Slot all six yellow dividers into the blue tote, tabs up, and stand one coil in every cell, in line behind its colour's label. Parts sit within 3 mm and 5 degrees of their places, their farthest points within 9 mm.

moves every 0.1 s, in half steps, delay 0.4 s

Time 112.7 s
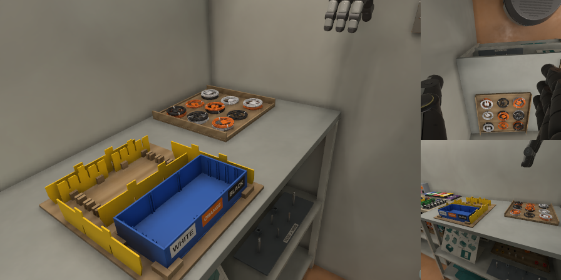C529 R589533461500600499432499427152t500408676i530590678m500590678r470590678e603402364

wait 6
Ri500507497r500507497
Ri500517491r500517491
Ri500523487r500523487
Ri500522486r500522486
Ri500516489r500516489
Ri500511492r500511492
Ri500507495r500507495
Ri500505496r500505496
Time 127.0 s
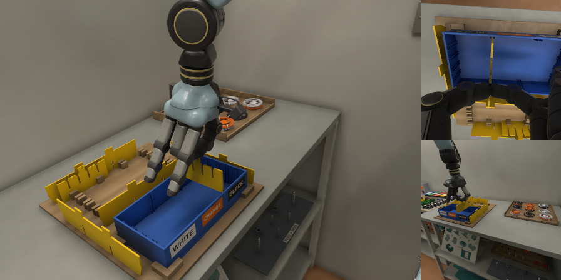C529 R482588383492599507440501420000t500489658i530606672m500507661r470606672e556427355

R501514498
R501524498
R501532498
R501536498
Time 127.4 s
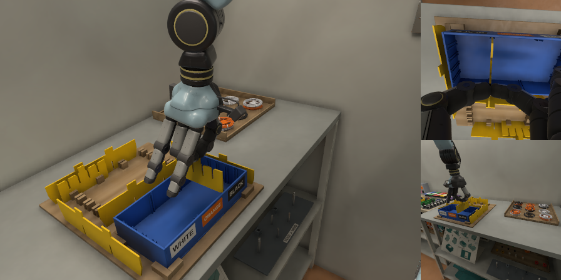C529 R482588383492599507440501420000t500489658i530606672m500507661r470606672e555427355

R502536501
R503534499
R501532498
R501526498
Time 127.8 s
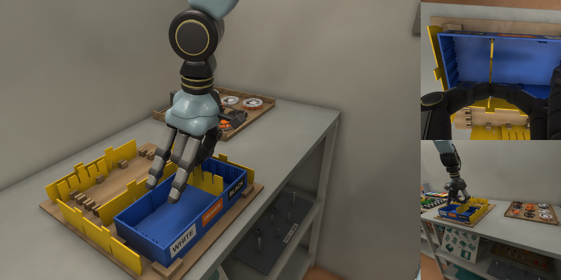C529 R482593383492599507440501420000t500489658i530606672m500507661r470606672e552430357

R503520499
R503514499
R501506498
hold
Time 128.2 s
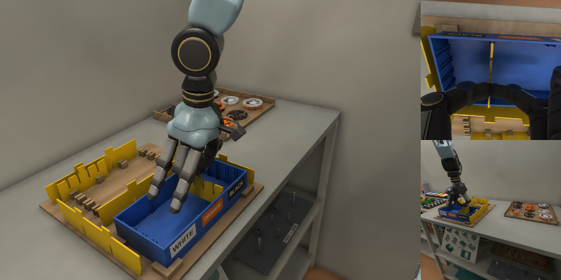C529 R482599383492599507440501420000t500489658i530606672m500507661r470606672e548432359

R500498500t500513491i500502499m500478485r500502499
Rt500505497i500501500m500492495r500501500
Rt500499500m500501500
hold
Rt500499500
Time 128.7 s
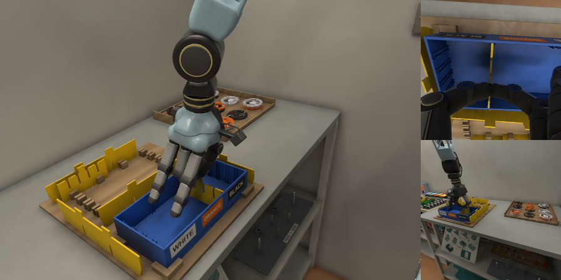C529 R483600383492599507440501420000t500489658i530606672m500507661r470606672e547433360

Rt500498500m500502500
Rt500496500i500507495m500505500r500507495
Rt500494500i500512492m500507500r500512492
Rt500496500i500510493r500510493
Ri500513490r500513490
hold
Ri500506495m500500499r500506495
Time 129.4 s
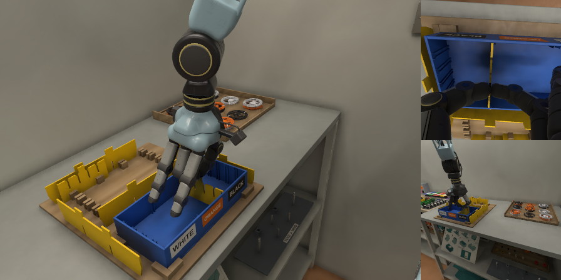C529 R482600383492599507440501420001t500486658i530607671m500511661r470607671e547433360

Ri500505496r500505496
hold
hold
R500492500i500503497r500503497
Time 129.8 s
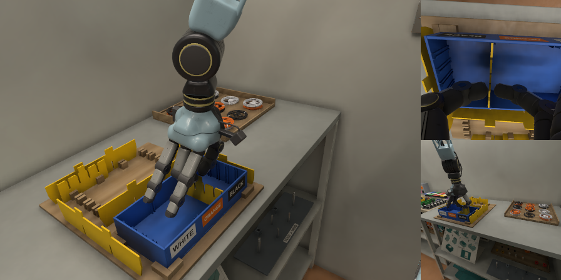C529 R482600383492599507440501420009t500483658i530621661m500515661r470621661e547433360

R500480500
R494466501
R482460505t500498499m500502500
R454468510501500503500t500495499m500505500
R425480516t500494500m500507500
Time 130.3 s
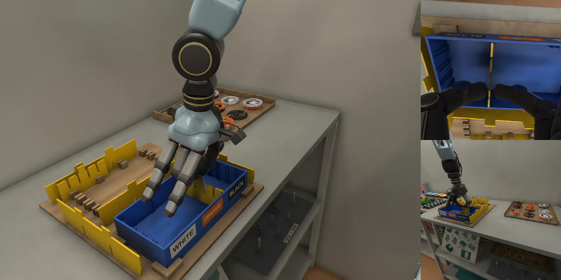C529 R482598383492599507440501420009t500483658i530622659m500515660r470622659e548432359

R402494522501498503500
R390500526
R384502527
R382502525502500504500t500499500
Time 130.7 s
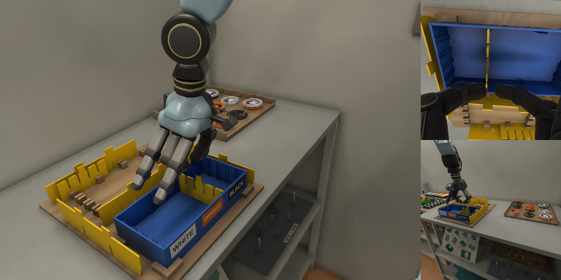C529 R474592384491599507440500420016t500479657i530622659m500519660r470622659e549432359

R381504527504500505500
R382504525
R382504525502498504500
R382504525502498504500
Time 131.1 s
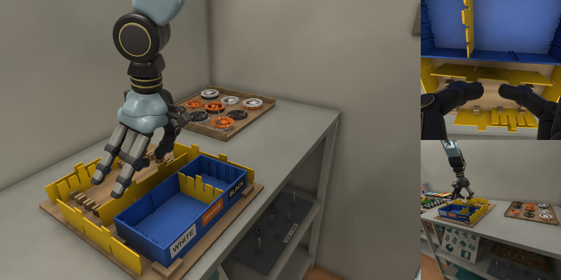C529 R451592390490599507441500419022t500477658i530622659m500522660r470622659e537441364

R387502526503498507500
R394502523
R420502517
R448502512502500504500
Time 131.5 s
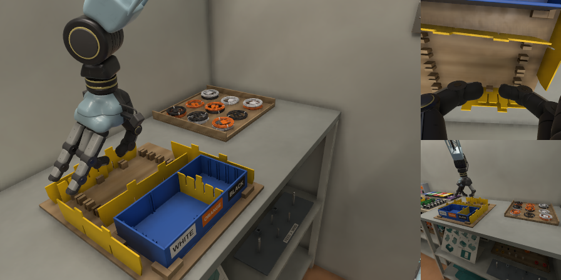C529 R427593395489599508442500419022t500477658i530622659m500522660r470622659e524452368

R477500506
R492498502
hold
hold
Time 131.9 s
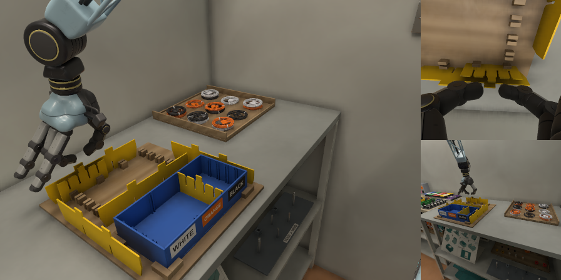C529 R410594399487599509442500419022t500477658i530622659m500522660r470622659e515463370

R502500501
hold
hold
hold
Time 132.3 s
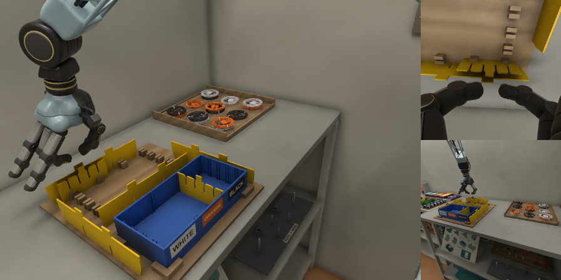C529 R409593399486599509442499419022t500477658i530622659m500522660r470622659e514463369

hold
R502508501495500504500
R502518504490500508500
R505528506486498510500
R504530505485498511500
R502530501
R500524500495500504500
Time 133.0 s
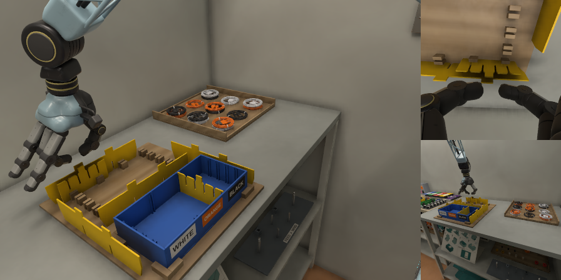C529 R409595399483598506442496419022t500477658i530622659m500522660r470622659e515464372

R498516499
R500510500
R502504501
hold
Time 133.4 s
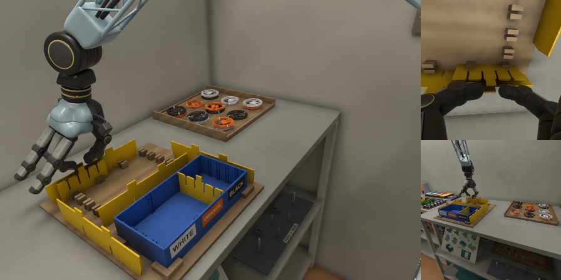C529 R409601399478598500443487419022t500477658i530622659m500522660r470622659e517467379

Rt500502500i500502498m500499500r500502498
Rt500505500m500495500
hold
Rt500504500i500503497m500495500r500503497
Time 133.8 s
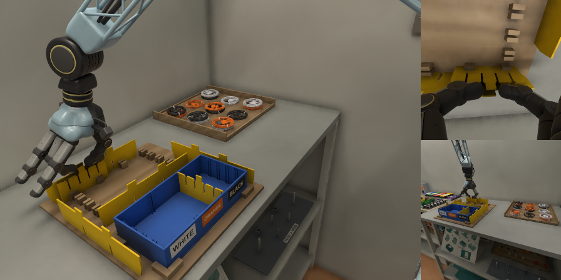C529 R409602399478598499443487419022t500477658i530622659m500522660r470622659e517468379

Rt500503500m500495500
Rt500503500m500495500
Rt500498500m500499500
Rt500501498i500503498m500496497r500503498
Ri500501499r500501499
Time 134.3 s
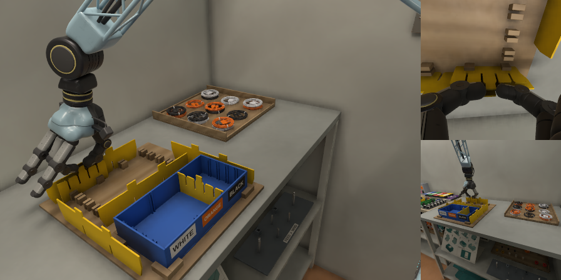C529 R409602399478598499443487419012t500481658i530621660m500517660r470621660e517468379

Rt500504499m500495498
Rt500503499i500498501r500498501
Ri500497503r500497503
Ri500496503r500496503
hold
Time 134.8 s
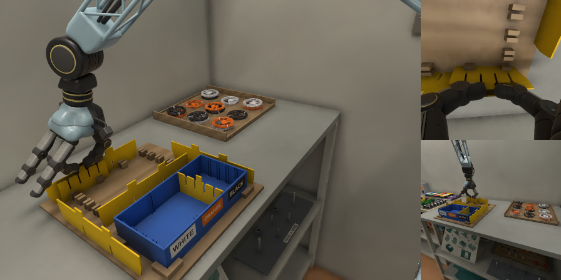C529 R409602399478598499443487419010t500481657i530622660m500514659r470622660e517468379

Ri500498501r500498501
hold
R500500500
R500496500
R500490500
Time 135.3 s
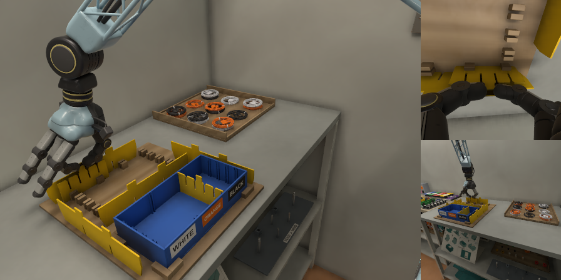C529 R410602399478598499443487419009t500482658i530617663m500514659r470617663e517468379

R498482499
R498470499t500504499i500499501m500495498r500499501
R498458499t500504498i500498502m500494497r500498502
R500440500497500501500t500505498m500493497
R503420499t500505497i500497502m500492496r500497502
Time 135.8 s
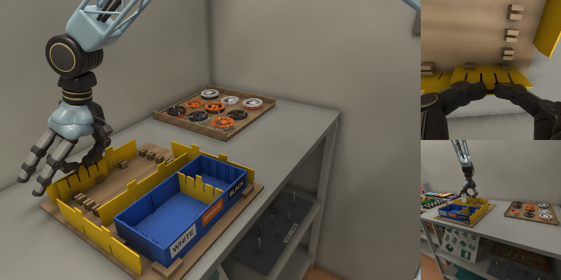C529 R409600399478598499443487419009t500482657i530617663m500514660r470617663e518467379

R509418497500506500500t500506497m500491496
R519430487500514500500i500497502m500490495r500497502
R533458477498524499500
R544480475498532499500t500508496i500498502m500488494r500498502
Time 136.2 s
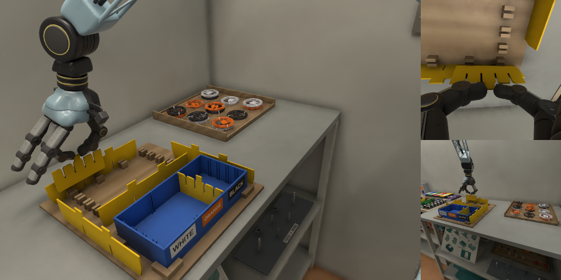C529 R409589399478598498443486419009t500482658i530615665m500514660r470615665e522462378

R551496472501538498500
R552500468501540498500t500509495i500498502m500487493r500498502
R552500468500540500500
R553500469498540499500t500510495i500499500m500485492r500499500
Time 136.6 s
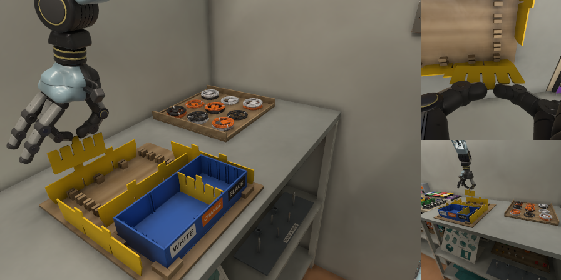C529 R415579396478597501432485429009t500482658i530613666m500514660r470613666e527451371

R553500469498540499500i500501499m500484491r500501499
R552500468501540498500t500511494i500501499r500501499
R551502469501538498500i500497502m500483490r500497502
R552500468501538498500
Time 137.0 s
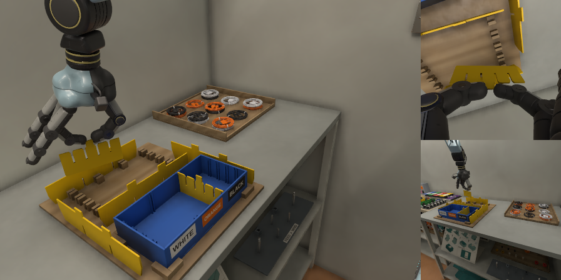C529 R426579390479597508414485451008t500483658i530611668m500514660r470611668e530442359

R552500471498538499500t500512493m500481489
R552500468498540499500i500497502m500481488r500497502
R553502469498540499500
R552502468501540498500t500513492i500497501m500479487r500498501
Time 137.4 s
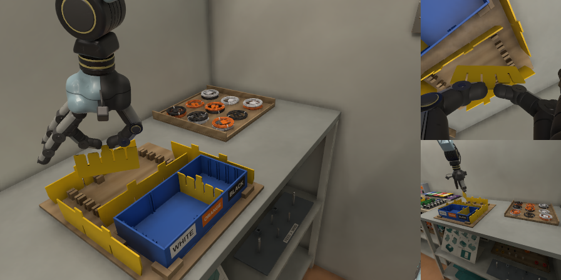C529 R436579383482597513404486476008t500483658i530609669m500514661r470609669e533436348

R552502468501538498500
R552500468501538498500t500514491i500497501m500478486r500498501
R551500469499540497500t500515491i500497502r500497502
R551500469498540499500i500497502m500477485r500496502
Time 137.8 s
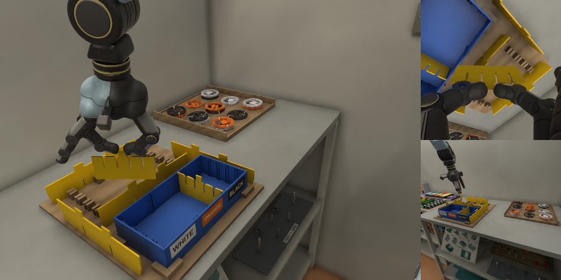C529 R447579377486598517401485504008t500483658i530606671m500514660r470606671e536432338

R551502469498538499500
R552502471500538500500t500516490i500497501m500476484
R547504472501536498500t500516489i500497501m500475483r500497501
R539512476499530497500
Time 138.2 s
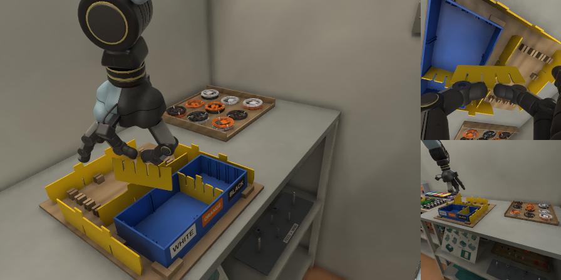C529 R458579371492598520406486531008t500483659i530603672m500514660r470603672e539428329

R526520484499520497500t500517488i500498501m500474482r500497501
R512524496
R504520498t500518488i500498501m500473481r500498501
R500510500i500498501m500472481r500498501
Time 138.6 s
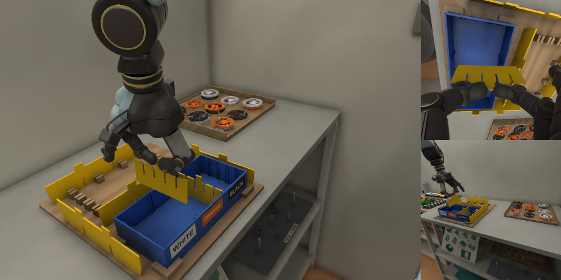C529 R467580365497598522417486553008t500483659i530599674m500514660r470599674e541426323

hold
Ri500498501r500498501
hold
hold
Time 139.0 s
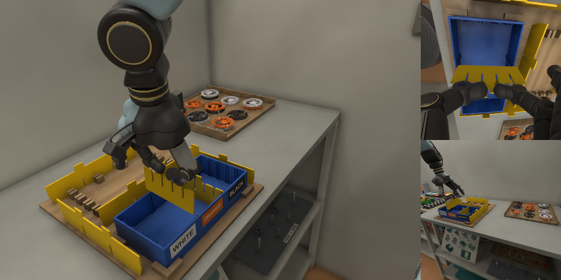C529 R469584365499598522419486557008t500483659i530597675m500514660r470597675e539428322

hold
R500504500497502493500
R500510500495504487500
R497516501496502488500
R498518499
R500510500
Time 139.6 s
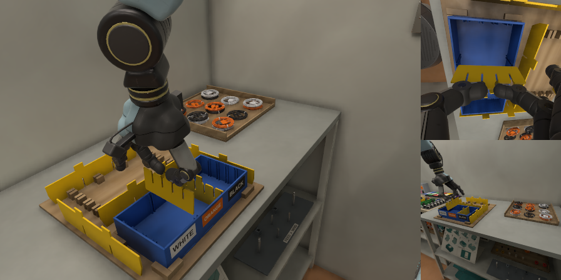C529 R469584365499598522419487557008t500483659i530596676m500514661r470596676e538428323

R502506501
hold
R500504500
hold
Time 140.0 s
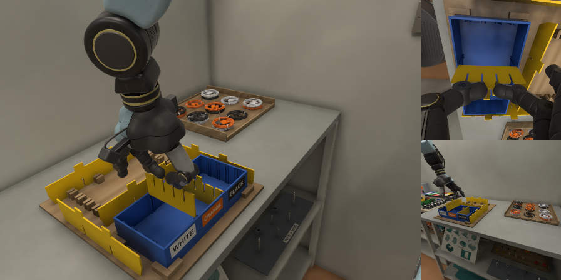C529 R469587364506598520419493558008t500483659i530596676m500514661r470595676e534430324

hold
hold
R500504500
R500510500
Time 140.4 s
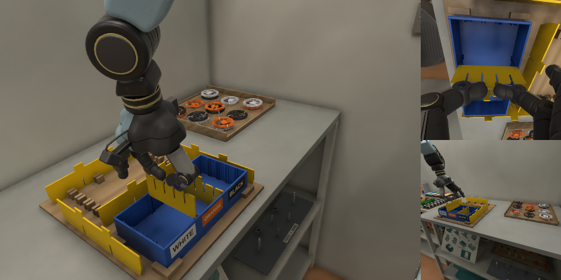C529 R469588365506598520419493558008t500483659i530596676m500514661r470595676e534430324

R500520500
R500528500
R502534501
R502536501498502499500
R502536501
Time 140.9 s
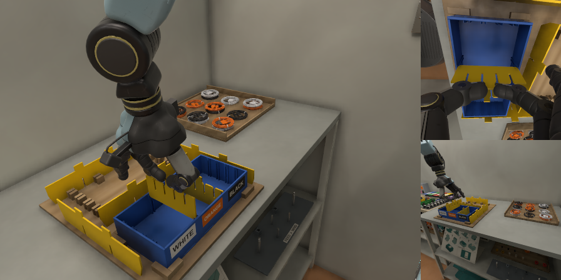C529 R469589364506598520419493558008t500483659i530596676m500514660r470595676e533431324

R502534501
R502528501
R502522501
R502514501
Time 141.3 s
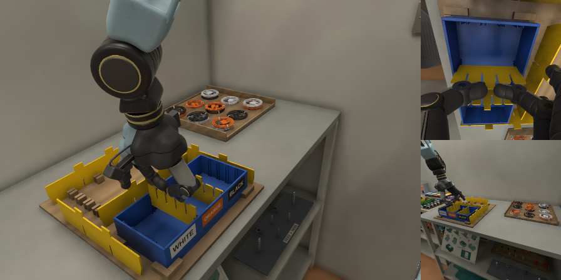C529 R469596365507598519419494559008t500483659i530596676m500514661r470595676e528434325

hold
R502502501
R500500500t500514491i500499501m500478487
Rt500505497i500499500m500492496
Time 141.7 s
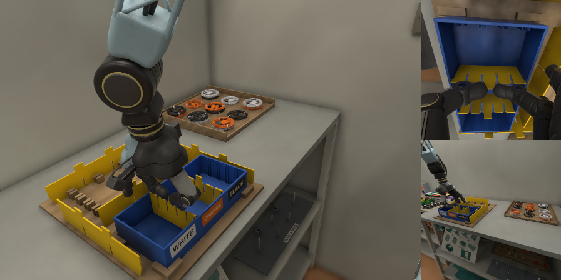C529 R469600365507598519419494559008t500483659i530596676m500514660r470595676e525437325

Rt500499500i500500499m500500501
R502500501i500501500m500501500
Rt500499500i500501500
Rt500498500m500502500
Rt500496500m500504500
Rt500494500i500509495m500507500r500510495
Ri500517491r500519489
Rt500497499i500517490r500520488
Ri500516489r500518488
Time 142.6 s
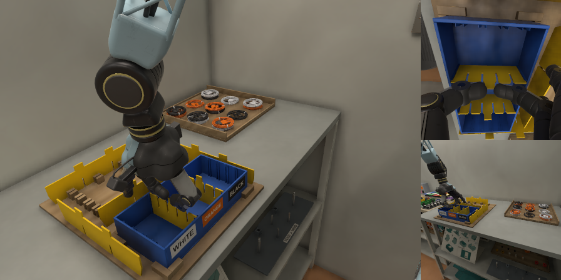C529 R469600365507598519419494559011t500481659i530596676m500515661r470595676e525436325

Ri500513490r500511492
Ri500511492m500500499r500508494
hold
Rr500503497
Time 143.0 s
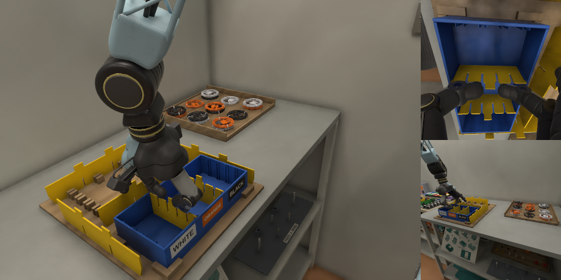C529 R469600365507598519419494559022t500476658i530612667m500521661r470613666e525436325

Ri500501499
Rr500501499
Rr500504496
R500494500
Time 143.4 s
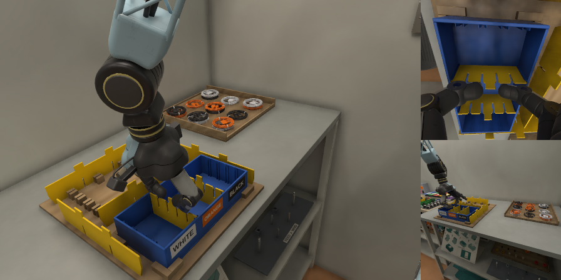C529 R469600365507598519419494559022t500476658i530624658m500521660r470624658e525436325

R500486500r500504496
R499476502
R494466505497500501500r500503498
R479464517493500503500t500503500m500497500
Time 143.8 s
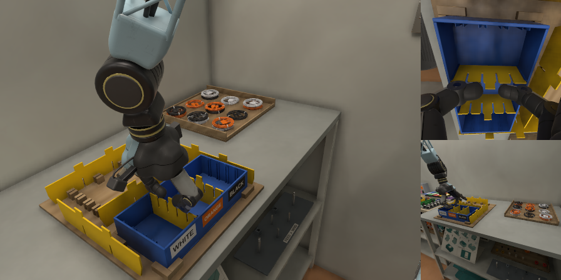C529 R469600365507598519419494559022t500476658i530623659m500521660r470622659e525436325

R460474533487502505500t500502500i500501499m500497499r500502498
R441492547483504507500t500507497i500499501m500489495r500497502
R427506556478506507500t500502500i500502498m500498500r500501499
R432510552480504508500t500502499i500502498m500497499r500501500
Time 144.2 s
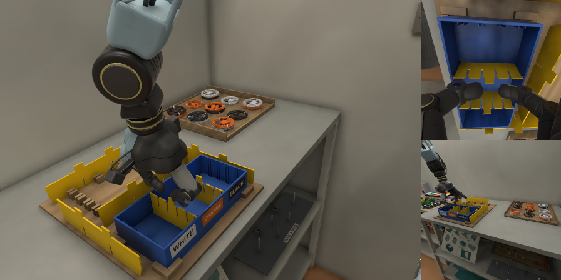C529 R468595365506598518419494559022t500476658i530623659m500521660r470623659e529434327

R448508539483504507500t500507497i500499501m500490496r500496503
R472504522t500500501i500502498m500502502r500501499
R487502508t500503499i500501499m500496499r500499501
R497502501499500502500t500497502i500503497m500507504r500503497
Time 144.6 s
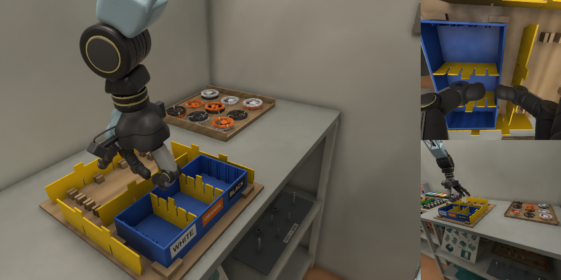C529 R456593374503600506421498562011t500480657i530622659m500515658r470623658e526439341

R500500500i500504496r500505496
hold
Rt500499501
R496504502i500505496
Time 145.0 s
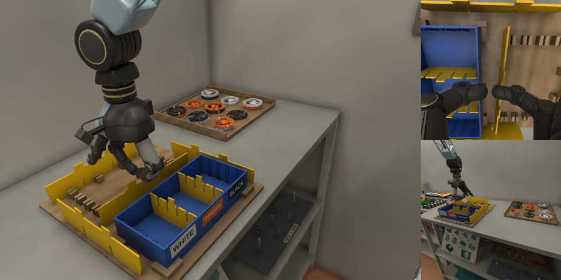C529 R450594378500600500422500562006t500483656i530621660m500512658r470621661e524442346

R492508509i500503497
R481514516i500503497
R476518520i500501499
R481520516
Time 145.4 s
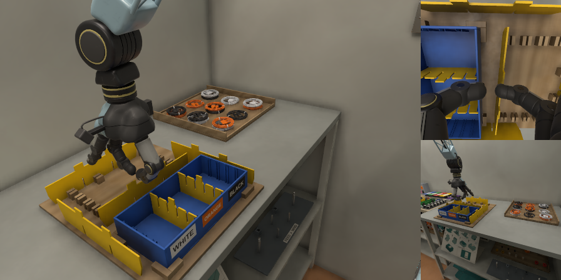C529 R450594378500600500422500563012t500481657i530621660m500517660r470624657e524442346

R490520510
R497518505
R499518502
R500514500
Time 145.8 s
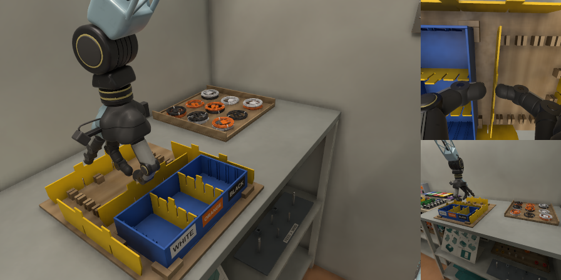C529 R446597381500600500422500563013t500481658i530625657m500517660r470624657e521446349

R501508498
R501502498
hold
hold
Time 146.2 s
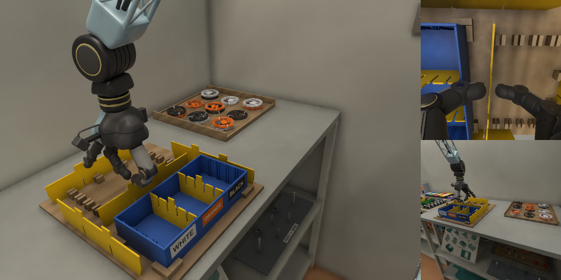C529 R446601382500600500422500563013t500481658i530625657m500517660r470624657e519448350

R500500500t500504500m500497500
Rt500505500m500495500
hold
Rt500504500m500495500
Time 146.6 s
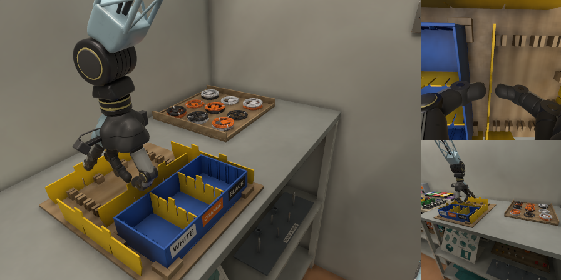C529 R446602382500600500422500563013t500481658i530625657m500517660r470624657e518448350

Rt500504500m500495500
Rm500495500
Rt500504500m500496500
Rt500500499m500499499
Rt500502498i500497502m500495497r500498502
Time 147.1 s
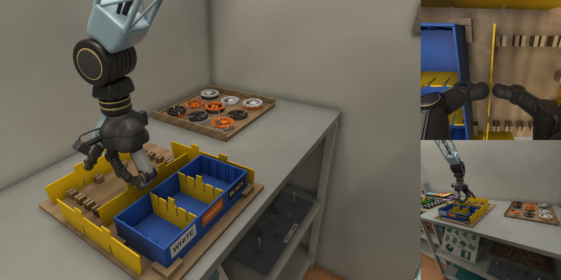C529 R446602382500600500422500563002t500486658i530625657m500511660r470624657e518448350

Rt500503498i500495504m500494497r500497503
Ri500495504
Ri500496503
Ri500496503r500498501
Rt500504498i500496503m500494497r500498501
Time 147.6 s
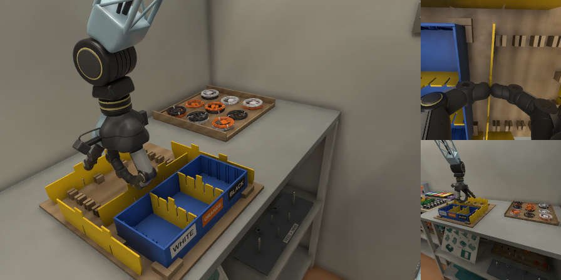C529 R446602382500600500422500563000t500488657i530623658m500508660r470624658e518448350

Ri500497503r500498501
R500500500500502500500i500497503m500493496r500495504
R500494500
R500484500t500505497i500497502m500491495r500495504
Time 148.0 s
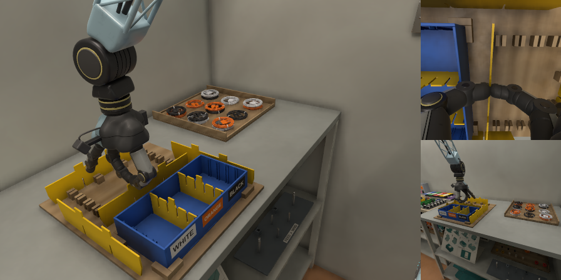C529 R446602382500600500422500563000t500488658i530618662m500507660r470619661e518448350

R501464498
R503446499t500507496i500498501m500490494r500497502
R504424498i500498501m500489494r500497502
R509412494
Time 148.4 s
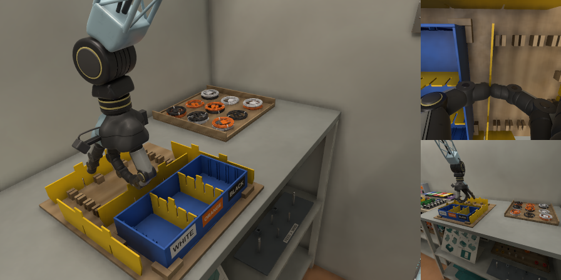C529 R446600382500600500423500563000t500488658i530615665m500507660r470615665e519447350

R524420483t500508495i500498502m500487492r500497502
R545440470497498501500
R567466456t500509494i500497502m500486491r500497502
R581484447496496502500t500510494i500498501m500485491
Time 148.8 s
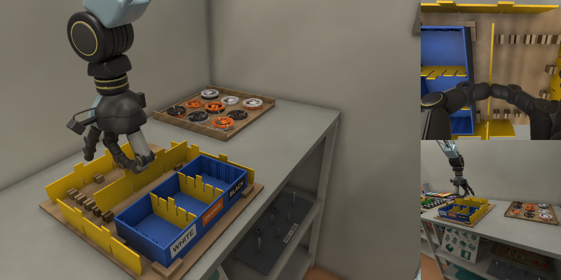C529 R446587382499600500423500563000t500488658i530612667m500507660r470612667e526440346

R588496440496496502500
R586500443494496501500t500511494i500498501m500484490r500497501
R567512456496496499500t500511493i500497502m500483489r500497502
R541522473t500512493i500497502m500482488
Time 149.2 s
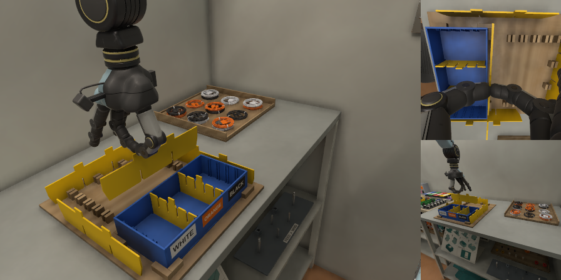C529 R458578373498600499422499562000t500488658i530609669m500507660r470609669e539431341

R518528488
R505522496t500513492i500497501m500480487r500497501
R502512501
Rt500513491i500497501m500479485r500497501
